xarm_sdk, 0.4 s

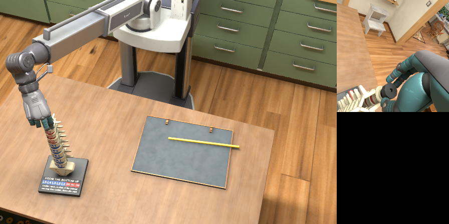R 854 -60 376, 0 -1 -100, 72 69 0, 27, tips 15 26 122, 24 69 123, 6 68 123, -9 31 77, -18 32 68. Base. Camera 1570 564 1615, -58 -15 -80, -29 96 3
arm.set_servo_cartesian([854.3, -59.9, 376.3, -179.7, 0.2, 133.9])
arm.set_gripper_position(247)
arm.move_thumb(14.6, 26.3, 122.2)
arm.move_index(24.0, 68.5, 123.1)
arm.move_middle(5.9, 68.2, 122.7)
arm.move_ring(-8.6, 30.8, 76.6)
arm.move_little(-17.7, 31.9, 67.9)
base.move(0.0, 0.0, 0.0)

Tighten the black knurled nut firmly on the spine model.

arm.set_servo_cartesian([854.8, -59.8, 376.3, -179.7, 0.3, 132.1])
arm.set_gripper_position(179)
arm.move_thumb(15.0, 29.0, 121.7)
arm.move_index(24.0, 62.5, 122.6)
arm.move_middle(6.4, 62.3, 122.8)
arm.move_ring(-9.2, 31.2, 77.7)
arm.move_little(-17.5, 32.8, 70.7)
base.move(0.2, 0.0, 0.0)
